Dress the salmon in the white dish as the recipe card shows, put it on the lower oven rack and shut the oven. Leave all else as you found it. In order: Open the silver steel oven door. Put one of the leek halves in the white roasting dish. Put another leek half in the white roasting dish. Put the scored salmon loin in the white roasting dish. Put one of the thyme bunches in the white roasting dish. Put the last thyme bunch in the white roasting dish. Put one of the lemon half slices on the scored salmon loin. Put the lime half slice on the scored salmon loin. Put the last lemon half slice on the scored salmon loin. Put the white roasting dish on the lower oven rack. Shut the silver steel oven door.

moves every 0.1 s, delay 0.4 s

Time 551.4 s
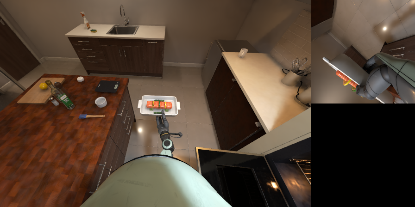C550 R514685380484456588492590543044t520529648i528592650m505592650r484590645e499666231 E500550

B525500501
B522500501
B519500501
B514500501
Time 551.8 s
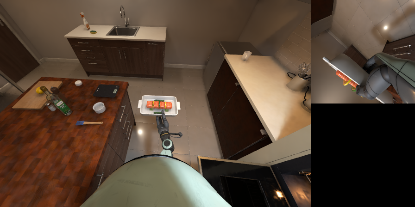C550 R514685380484456588492590543044t520529648i528592650m505592650r484590645e499666232 E500550

B510500500
B506500499
hold
B501500497
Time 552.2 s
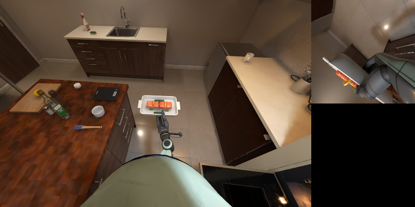C550 R514685380484456588492590543044t520529648i528592650m505592650r484590645e499666233 E500550

B500500493
B500500488
B500500484
B500500479
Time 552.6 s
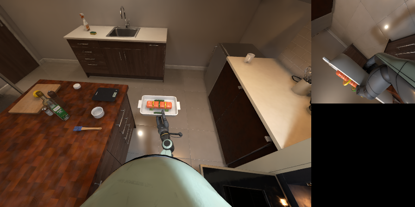C550 R514684380484456588492590543044t520529648i528592650m505592650r484590645e499666234 E500550

B500500475
R500493500 B500500471
B500500467
B500500463
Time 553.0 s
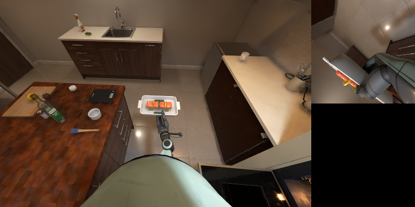C550 R514684380483456588492590543044t520529648i528592650m505592650r484590645e499666234 E500550

B500500459
B500500455
B500500452
R500494499 B500500449
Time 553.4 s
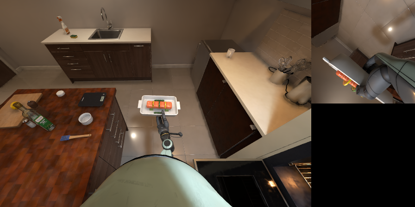C550 R514684380483456588492590543044t520529648i528592650m505592650r484590645e499666234 E500550

B500500446
B500500443
B500500440
R500493500503501502500 B499500438
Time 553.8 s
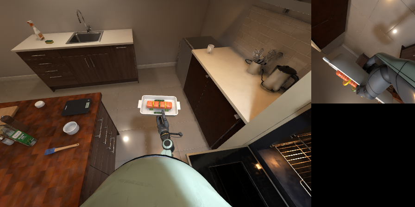C550 R514684380483456588492590543044t520529648i528592650m505592650r484590645e499666234 E500550

B499500436
R499493500504500502500 B500500434
B500500432
R499494500 B500500432
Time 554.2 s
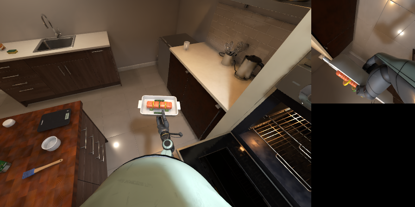C550 R514684380484456588492590543044t520529648i528592650m505592650r484590645e499666234 E500550

B500500431
B500500430
B500500430
B500500430
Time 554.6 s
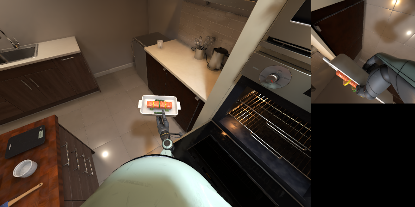C550 R514684380484456588492590543044t520529648i528592650m505592650r484590645e499666234 E500550

B500500430
B500500431
B500500432
B500500434
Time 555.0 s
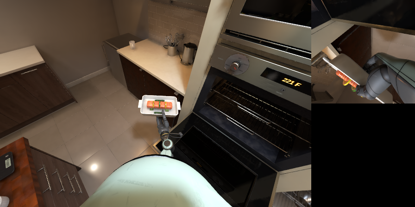C550 R514684380484456588492590543044t520529648i528592650m505592650r484590645e499666234 E500550

B500500435
B500500436
B500500439
B500500441
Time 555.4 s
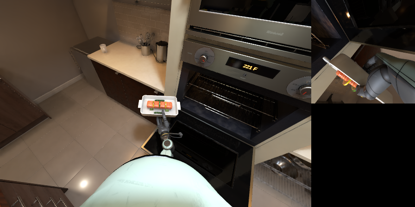C550 R514684380484456588492590543044t520529648i528592650m505592650r484590645e499666234 E500550

B500500444
B500500447
B500500450
B500500453
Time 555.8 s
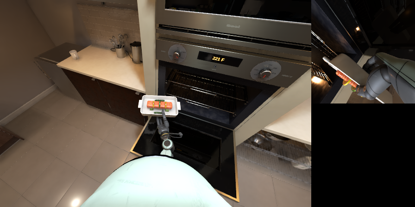C550 R514684380484456588492590543044t520529648i528592650m505592650r484590645e499666234 E500550

B500500457
R498494500 B500500461
B500500464
B500500468
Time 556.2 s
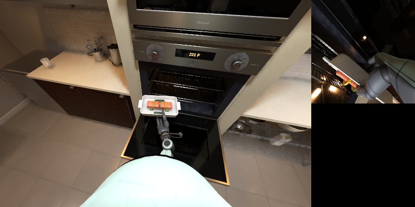C550 R514684380484456588492590543044t520529648i528592650m505592650r484590645e499666234 E500550

B500500473
B500500477
B500500481
B500500486
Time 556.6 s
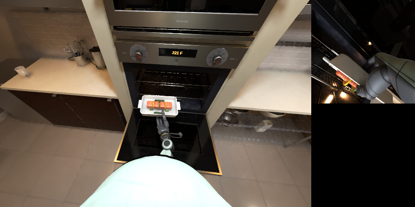C550 R514685380484456589492590543044t520529648i528592650m505592650r484590645e499666234 E500550

R498493500504499501500 B500500491
B500500495
hold
hold
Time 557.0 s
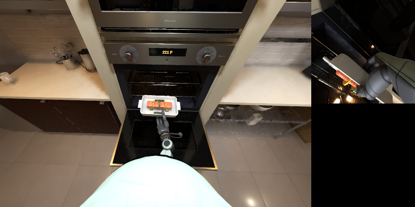C550 R514685380484456589492590543044t520529648i528592650m505592650r484590645e499666234 E500550

hold
R502497507
R504497516503500501500
R506496522
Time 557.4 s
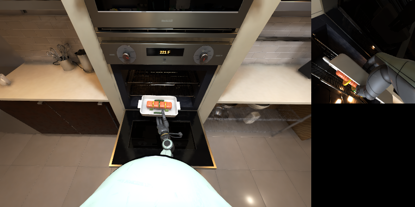C550 R514684380484456588491590543044t520529648i528592650m505592650r484590645e499666234 E500550

R506495525503500500500t503534488i499474494m500485496r500495499
R506496525
R506496524502499501500
R506496524502499501500t502530490i500472494m501483496
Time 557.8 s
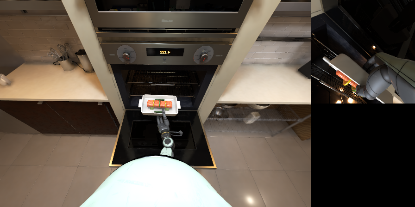C550 R515685385483456588492590543044t520529648i528592650m505592650r484590645e500666238 E500550

R507496524t502527492i500470494
R507495524502500500500
R506495524
R505496523t502529491i499471494m500483496r500495499
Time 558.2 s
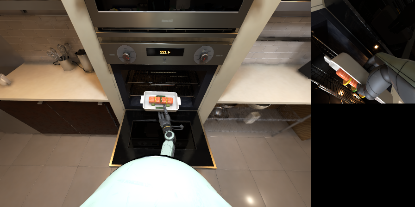C550 R518687396482458589492591542041t521534646i527594650m505594650r484591645e503666249 E500550

R503496521503500501500
R502497518
R501497517
R500496515
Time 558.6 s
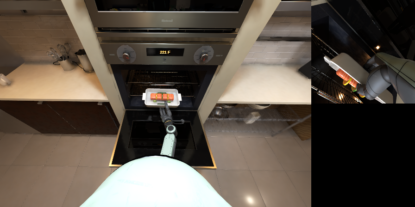C550 R521688407481459589493591541042t522533646i527594650m505594650r484592645e506665260 E500550

R500496514503500501500
R499497512
R499497511
R499497507
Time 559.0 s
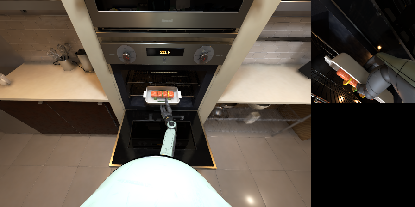C550 R522689416481459589494591540041t522534646i527595650m505594650r483592645e509662270 E500550

R499497503
R499496500
hold
hold
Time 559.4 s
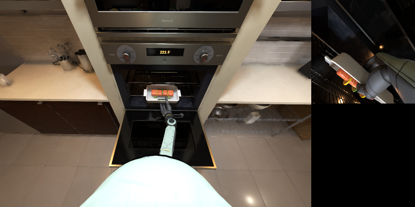C550 R523691422481459589494591540041t522535646i527595650m505595650r483592645e510660277 E500550

R499493499503500502500
R500496498500500500500t502521494i500478496m501486497r500496500
R500497497t500507498i500492499m500495499r500498500
R500498497t500499500i500501500m500501500r500501500
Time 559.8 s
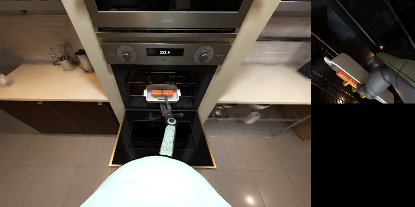C550 R522692422481459589494591540041t521535646i527594650m505595650r483593645e511659279 E500550

R499499498502500502500
R499500498t499500500i500501500m500501500r500501500
R499502498t500501500r500501500
Rt500499500i500502500m500502500r500503500
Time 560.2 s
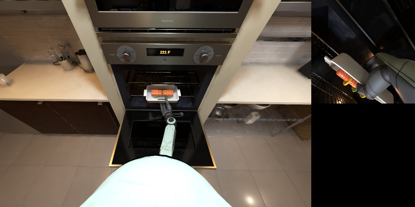C550 R523691423481461590495592538043t521533646i527595650m505595650r483593645e511659279 E500550

Rt499490501i500505500m500506500r500507500
R500502499t499483501i500506499
R500502499t499483501i500503499m501503499r500503500
Rt499491501i500499500m501499500r500499500
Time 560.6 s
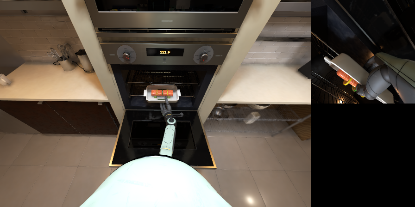C550 R522692423481460590494592540047t521531647i527597650m505597650r483595645e511659280 E500550

Rt499498501i500497501m500497500r500498500
Ri500496501m500496500
R500500498t500501500i500497500
R500500491
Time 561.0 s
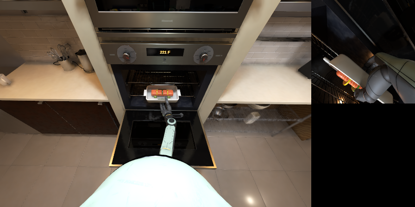C550 R522692423481460590494592540069t520515648i527602650m505602650r483601645e511659280 E500550

R500500483
R499499473
R499499467
R499500470
